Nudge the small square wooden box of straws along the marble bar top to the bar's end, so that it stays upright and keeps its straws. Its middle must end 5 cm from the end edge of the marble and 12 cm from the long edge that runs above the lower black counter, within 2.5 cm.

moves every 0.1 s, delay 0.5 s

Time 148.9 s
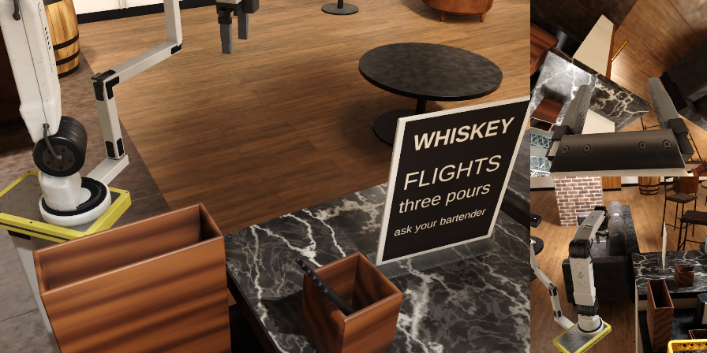C534 R487582475500600500532500595068

hold
R501501497
R503501493499501500500
R508503486498501500500
R513505478497502499500
R518508467496502499500
R522510457495502498500
R526511450495502498500
R529512446494502497500
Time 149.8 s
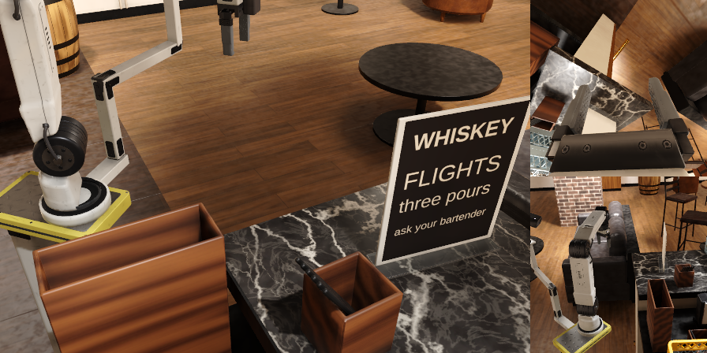C534 R488582473500600499532501595068

R530513443493501497500
R530512442493500497500
R529513442493499498500
R529513443493498498500
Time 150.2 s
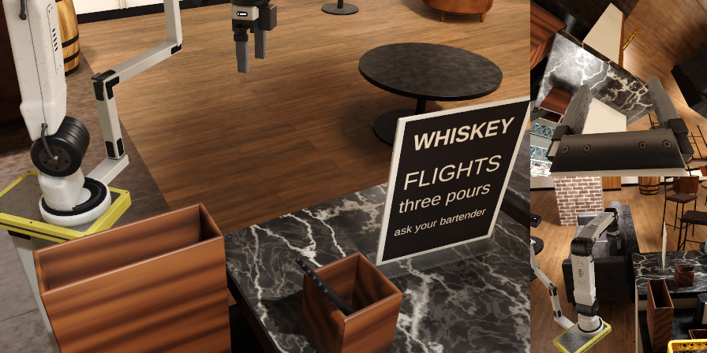C534 R496586458502600493535506593068

R529513443493497497500
R529514442493496497500
R529514442493495497500
R529514442492495497500
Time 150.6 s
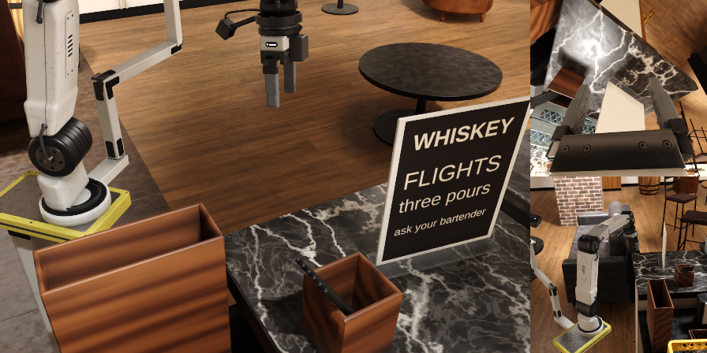C534 R509591434506599484536512592068

R529515444492495497500
R528516445493494497500
R525515450494494497500
R521514456494495497500
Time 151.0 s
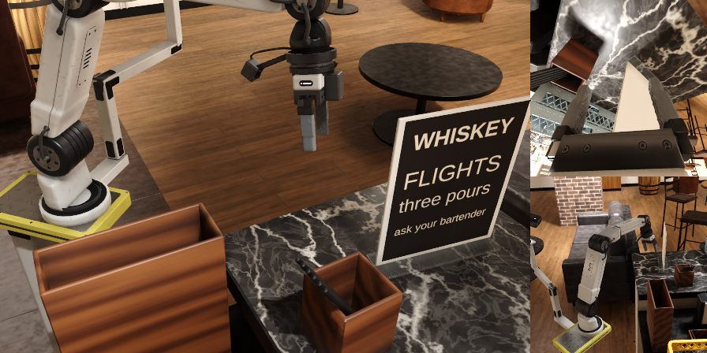C534 R521597410510596475533520592068

R517512464495497497500
R513511471497498498500
R509508480
R506506488499499499500
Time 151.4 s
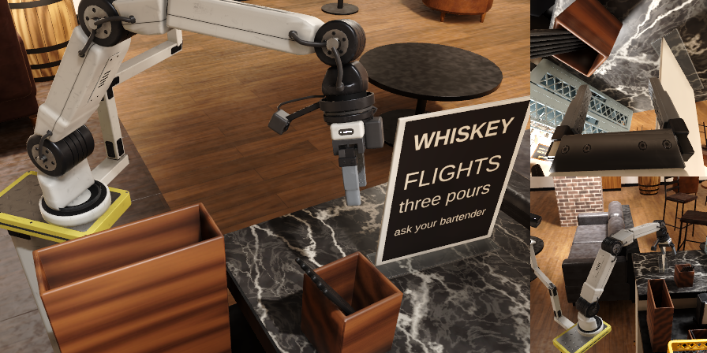C534 R532603386516593467526528592068

R503503494
hold
hold
R500501500
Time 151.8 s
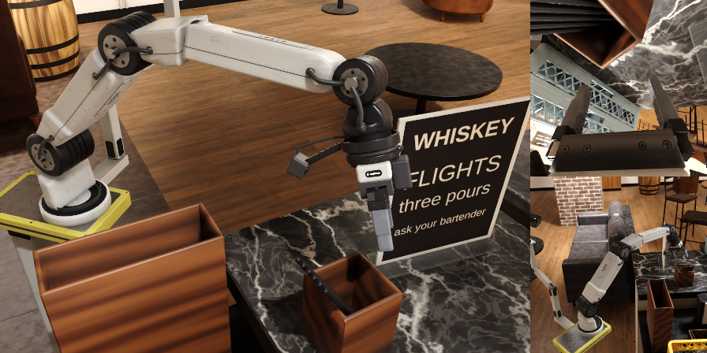C534 R539608372520591463523533592068

R501503497
R503506493501501499500
R505512486502502499500
R506518481502502498500
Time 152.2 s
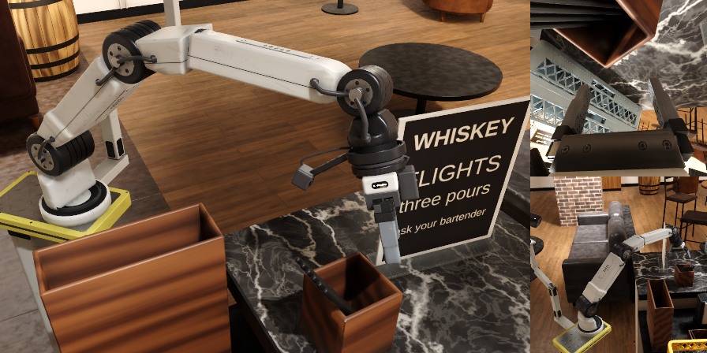C534 R540609370521590462523533592068

R506524478504504498500
R505527479507506498500
R501529485511509499500
R497527492514511500500
